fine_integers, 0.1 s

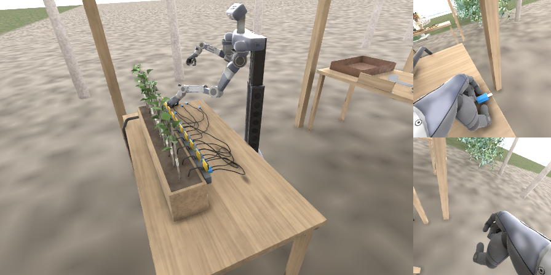R 422 -544 221, 10 28 -96, 94 -35 0, 16, tips 17 25 106, 17 69 107, 7 44 74, -10 40 66, -21 39 60. L 627 -64 -4, 8 -38 -92, -98 -20 0, 16, tips 18 -26 106, 17 -69 107, 7 -43 74, -10 -40 66, -21 -39 60. Base. Camera 462 1820 854, -6 -84 -55, -99 10 -5
42234,-54353,22080,-24202,-16844,-3635,1591,1708,2536,10605,1720,6867,10724,656,4387,7422,-1014,3989,6600,-2147,3875,5966,62699,-6392,-387,22097,-18041,4524,1558,1760,-2553,10613,1725,-6879,10725,650,-4343,7446,-965,-3992,6588,-2147,-3935,5952,0,0,0

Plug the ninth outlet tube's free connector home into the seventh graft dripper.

42337,-54384,22018,-24189,-16835,-3633,1595,1700,2518,10605,1700,6939,10782,657,4396,7423,-1020,3981,6604,-2119,3871,5960,62711,-6329,-722,22126,-18035,4471,1583,1723,-2531,10712,1741,-6841,10733,651,-4346,7460,-968,-3984,6586,-2105,-3941,5872,-4,3,-1
